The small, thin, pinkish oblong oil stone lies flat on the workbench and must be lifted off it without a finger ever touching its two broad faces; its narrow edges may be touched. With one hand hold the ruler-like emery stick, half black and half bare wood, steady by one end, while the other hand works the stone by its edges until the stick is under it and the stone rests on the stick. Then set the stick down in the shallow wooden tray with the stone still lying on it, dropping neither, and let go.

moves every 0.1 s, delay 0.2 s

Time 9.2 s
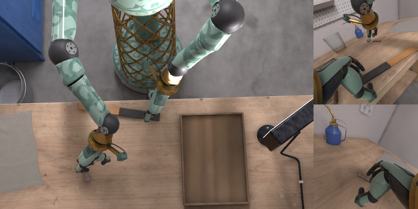C581 R452760249515591462408499461024t513514590i513565591m505537562e441702321 L489762295462592506514500599024t513486591i513435591m506463563e537678335

L499516492
L499514497
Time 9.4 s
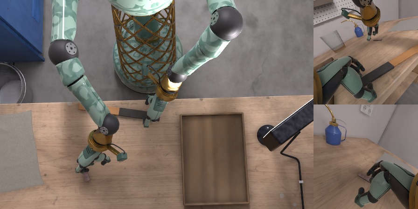C581 R452760249515591463408499461024t513514590i513565591m505537562e441702321 L488766291461592506514500599024t513486591i513435591m506463563e537682332

L500511500
L500509501
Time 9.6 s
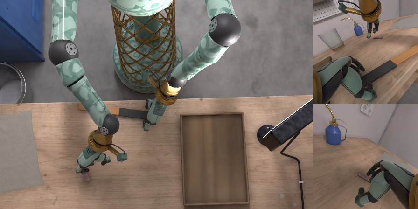C581 R452760249515591463408499461024t513514590i513565591m505537562e441702321 L488769290461592506514500599024t513486591i513435591m506463563e537685330

hold
hold
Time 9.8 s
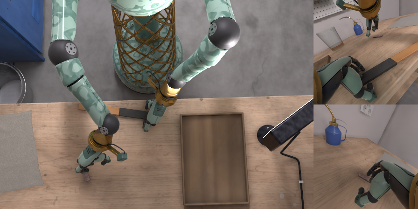C581 R452760249515591462408499461024t513514590i513565591m505537562e441702321 L488772289461592506514500599024t513486591i513435591m506463563e537688329

hold
L500502501
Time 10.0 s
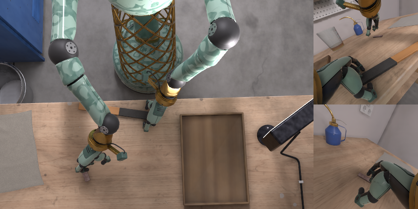C581 R452760249515591462408499461024t513514590i513565591m505537562e441702321 L488772290461592505514500599024t514486590i513435591m506463563e537688328

L500501501
Lm499501500
hold
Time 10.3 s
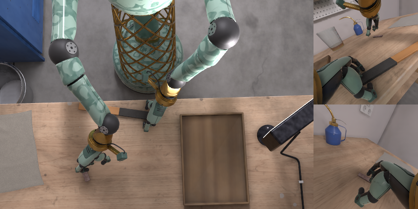C581 R452760249515591462408499461024t513514590i513565591m505537562e441702321 L488772289461592506514500599024t514486590i514436591m506463562e537688328

hold
Lt500495500i500505500
Lm501499500
hold
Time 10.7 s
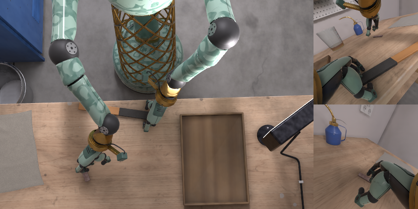C581 R452760249515591462408499461024t513514590i513565591m505537562e441702321 L488772289461592506514500599024t514486590i514436591m505464562e537688328

Li501504500
Li501504500
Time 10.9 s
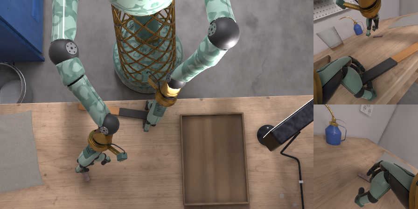C581 R452760249515591462408499461024t513514590i513565591m505537562e441702321 L488772289461592506514500599019t514483590i514439591m505464562e537688328

Lt500498500i500504500
Lt500497500i500504500
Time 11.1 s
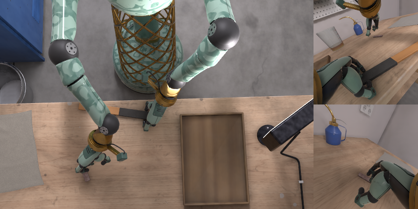C581 R452760249515591462408499461024t513514590i513565591m505537562e441702321 L488772289461592505514500599017t514481590i514441591m506463562e537688328

Lt500496500i500504500
Lt500499500i500501500
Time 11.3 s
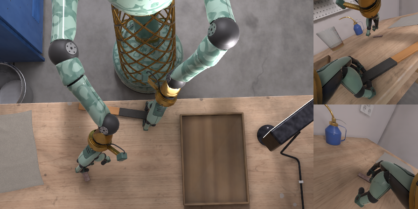C581 R452760249515591462408499461024t513514590i513565591m505537562e441702321 L488772289461592505514500599015t514481590i515444591m506463562e537688328

Lt500495499i501505498m500500499
Lt501491497i502509496m500500497
Lt501489496i502510495
Lt501489496i502511495m500500497
Lm500500497
